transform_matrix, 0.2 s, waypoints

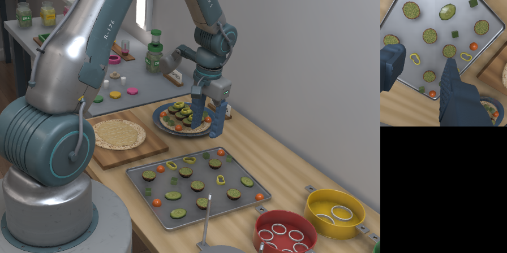R 523 34 208, 0 8 -100, 0 100 8, 46. Base. Camera -392 -594 868, 70 50 -52, 62 -78 9
matrix: -1.000 0.000 -0.002 0.523 -0.001 0.997 0.083 0.034 0.002 0.083 -0.997 0.208; gripper: 0.046
base: 0.000 0.000 0.000

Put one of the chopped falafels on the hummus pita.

matrix: -1.000 0.000 -0.003 0.523 0.000 0.997 0.083 0.033 0.002 0.083 -0.997 0.199
